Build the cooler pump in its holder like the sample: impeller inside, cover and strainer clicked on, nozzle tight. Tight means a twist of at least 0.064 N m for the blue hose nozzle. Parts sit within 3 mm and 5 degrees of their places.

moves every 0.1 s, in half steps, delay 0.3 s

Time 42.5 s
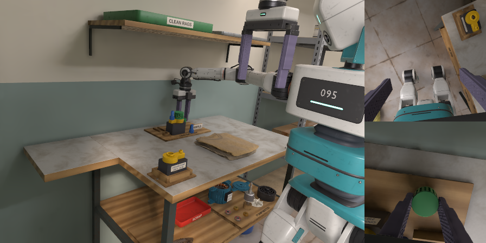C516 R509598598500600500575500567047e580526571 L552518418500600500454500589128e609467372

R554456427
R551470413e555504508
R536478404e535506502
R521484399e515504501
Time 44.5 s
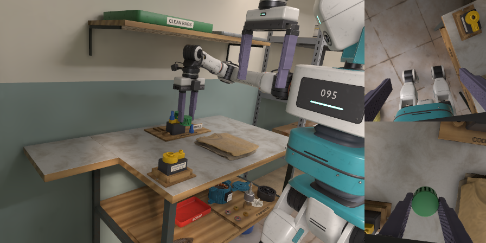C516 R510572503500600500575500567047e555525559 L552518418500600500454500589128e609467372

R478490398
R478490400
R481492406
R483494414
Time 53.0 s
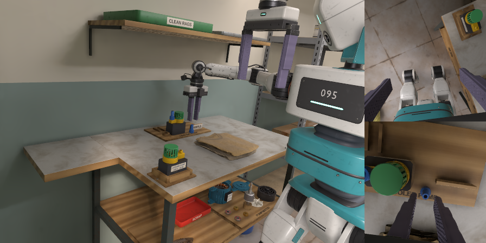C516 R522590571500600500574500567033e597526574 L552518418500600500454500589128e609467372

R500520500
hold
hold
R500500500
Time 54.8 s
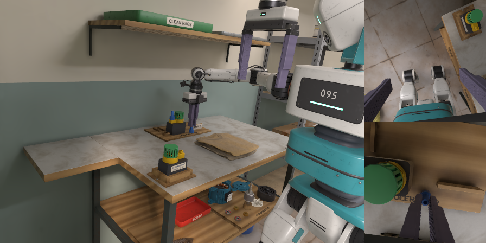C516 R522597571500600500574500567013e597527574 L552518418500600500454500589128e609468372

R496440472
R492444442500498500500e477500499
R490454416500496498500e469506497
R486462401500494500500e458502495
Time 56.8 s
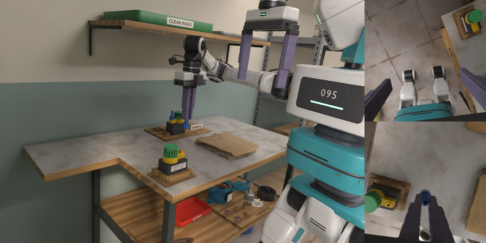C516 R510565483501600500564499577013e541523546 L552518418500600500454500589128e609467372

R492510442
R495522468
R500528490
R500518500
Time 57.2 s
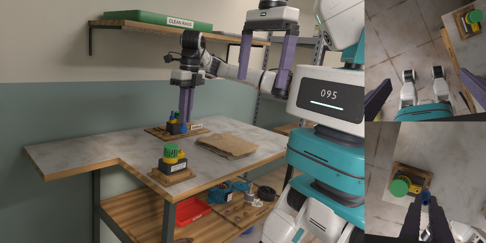C516 R508562463500600501562499578013e531518530 L552518418500600500454500589128e609467372

hold
hold
R500512500
R502524500
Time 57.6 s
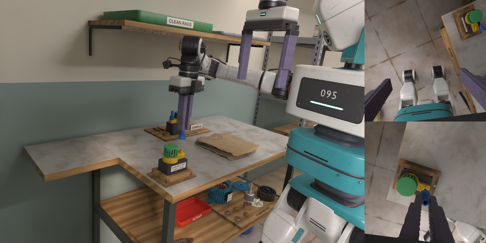C516 R507567459500600500562500578013e530519528 L552518418500600500454500589128e609467372

R502530500
R500532500
R500528500
R500522500500498498500
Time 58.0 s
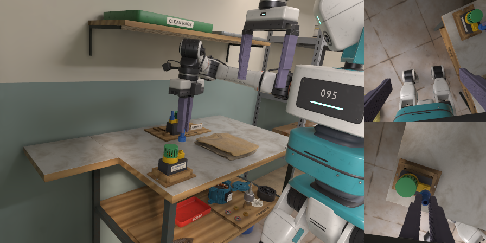C516 R507570459500600500562500579013e530520528 L552518418500600500454500589128e609467372

R500516500
R498512500500500500500
R500510500
R500508500
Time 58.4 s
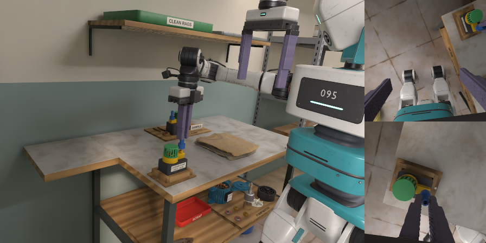C516 R507576459500600500562500579013e530523529 L552518418500600500454500589128e609467372

R500506500
R500504500
hold
hold
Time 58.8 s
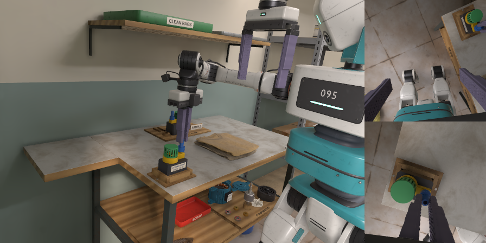C516 R507578459500600500562500579013e530524529 L552518418500600500454500589128e609467372

R500502500500546500500
R500502500500592500500
R500500500500610500500e500496498
R500500500500610500500
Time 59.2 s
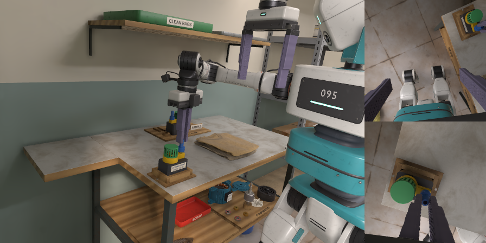C516 R507578459500600500565500576013e530524529 L552518418500600500454500589128e609467372

R500500500500610500500
R500500500500610500500
R500500500500610500500e500494500
R500500500500610500500
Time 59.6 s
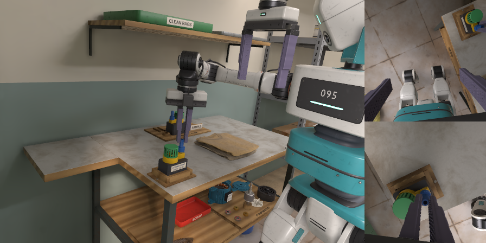C516 R507578459500600500600500505013e530523529 L552518418500600500454500589128e609467372

R500500500500612500500
R500500500500612500500
R500500500500610500500e503494503
R500500500500610500500 Le500504502
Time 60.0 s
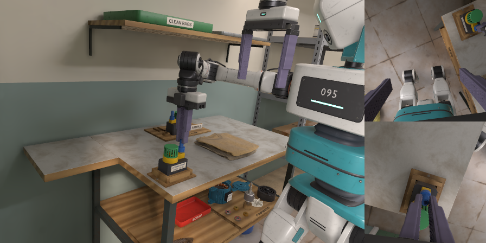C516 R507578459500600500578500437013e530523529 L552518418500600500454500589128e609467372

R500500500500610500500
R500500500500610500500
R500500500500612500500
R500500500500612500500
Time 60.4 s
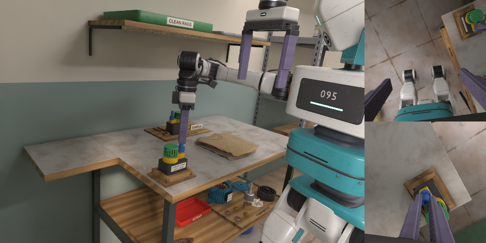C516 R507578459501600500495500400013e530522529 L552518418500600500454500589128e609468372

R500500500500610500500
R500500500500602500510
R500500500500564500507
R500500500500524500500
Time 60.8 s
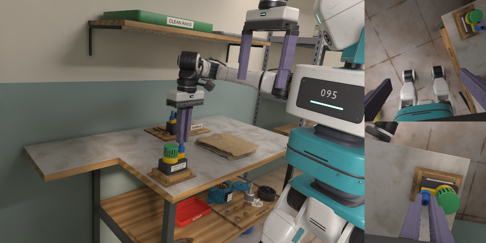C516 R507578459500600500422500437013e531521529 L552518418500600500454500589128e609467372

hold
R500500500500492500500
R500500500500454500500
R500500500500412500500
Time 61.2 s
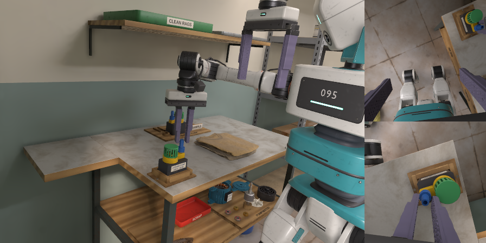C516 R507578459500600500404500472023e531521529 L552518418500600500454500589128e609467372

R500500500500394500500
R500500500500390502500
R500500500500388502500e500498498
R500500500500390500500
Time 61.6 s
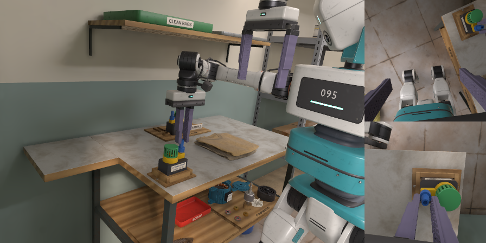C516 R507578459501600500425500434020e530522529 L552518418500600500454500589128e609467372

R500500500500390500500
R500500500500390500500
R500500500500390500500
R500500500500388500500e500498498
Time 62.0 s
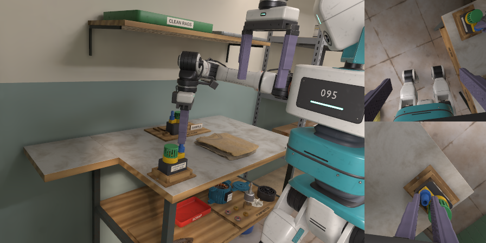C516 R507578459500600500499500400020e530522529 L552518418500600500454500589128e609467372

R500500500500388500500
R500500500500390500500
R500500500500390500500
R500500500500390500500
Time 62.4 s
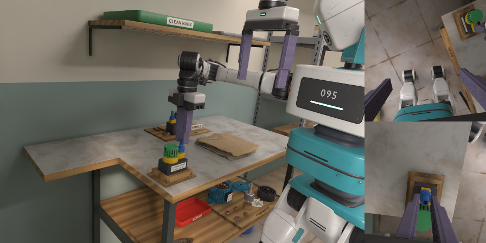C516 R507578459500600500574500432020e530523529 L552518418500600500454500589128e609467372

R500500500500390500500e500498498
R500500500500388500500
R500500500500388500500
R500500500500390500500
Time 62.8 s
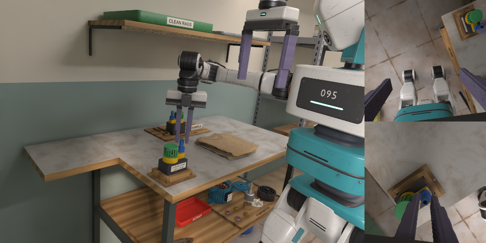C516 R507578459500600500600500509020e530524529 L552518418500600500454500589128e609467372

R500500500500390500500
R500500500502390500500e500496500
R500500500502390500500
R500500500500390500500
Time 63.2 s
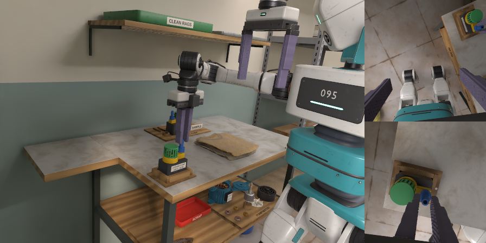C516 R507578459500600500568500574020e530524529 L552518418500600500454500589128e609467372

R500502500500390500500
R500500500500390500500
R500498500500390500500
R500500500500398500500
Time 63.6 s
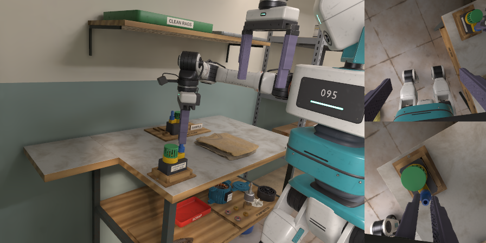C516 R507578459500600500481500598020e530524529 L552518418500600500454500589128e609467372

R500500500500436500500
R500500500
hold
R500500500500500502480
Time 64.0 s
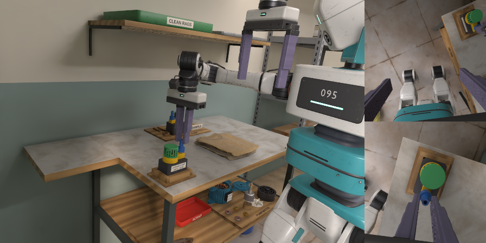C516 R507578459501600500418501557020e530525529 L552518418500600500454500589128e609467372

hold
R498500500500500500500
hold
hold
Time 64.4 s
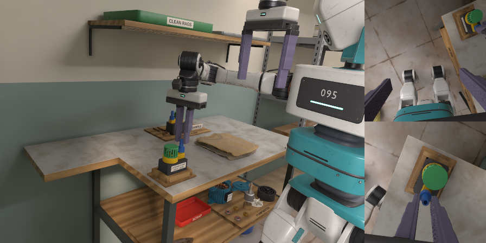C516 R507578459500600500416500554020e530525529 L552518418500600500454500589128e609467372

hold
R500500500500508500500
R500500500500546500500e500494498
R500500500500586500500
R500500500500606500500
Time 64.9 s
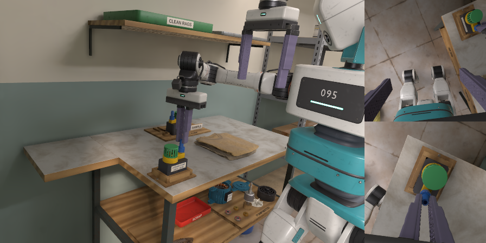C516 R507578459500600500416500554013e530525529 L552518418500600500454500589128e609467372

R500500500500610500500
R500500500500610500500e500494500 Le500502500
R500500500500610500500
R500500500500612500500
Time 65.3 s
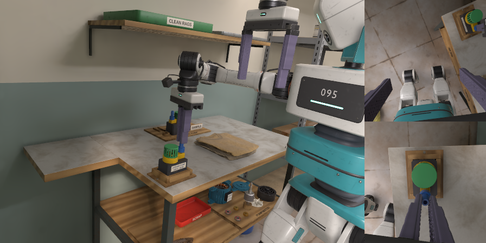C516 R507578459500600500456500590013e530525529 L552518418500600500454500589128e609467372

R500500500498612500500
R500500500498610500500
R500500500500610500500e500494502 Le500502500
R500500500500610500500
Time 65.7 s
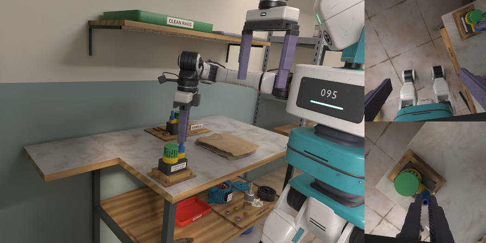C516 R507578459500600501537499593013e530524529 L552518418500600500454500589128e609467372

R500500500498610500500
R500500500498610500500
R500500500500612500500
R500500500500612500500e500494498
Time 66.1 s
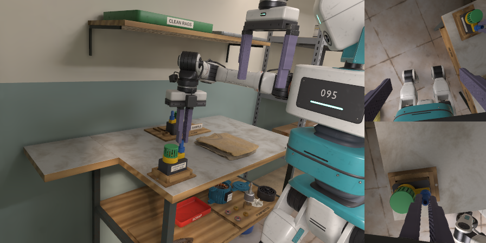C516 R507578459500600500594500535013e530523529 L552518418500600500454500589128e609468372

R500502500500610500500
R500502500500610500500
R500500500500610500500
R500500500500610500500e500496500
